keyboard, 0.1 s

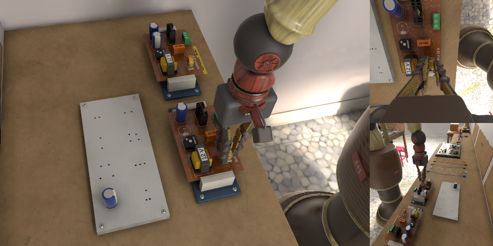R 128 600 384, -1 100 0, 97 1 26, 13. Camera 676, 5 80 60, 100 -7 0

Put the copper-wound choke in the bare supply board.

> f2 x5
